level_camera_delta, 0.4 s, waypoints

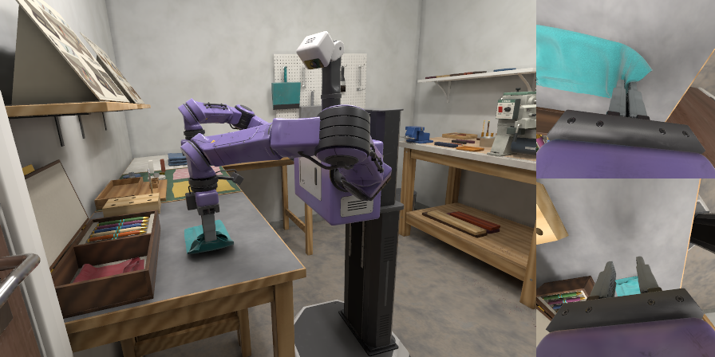R -251 234 986, 0 100 0, 95 0 30, 38. L -164 319 677, 0 100 0, 34 0 -94, 8. Base. Camera 376, -1 26 97, 100 5 0

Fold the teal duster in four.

R500500500 L491485525500500500499 B500500500
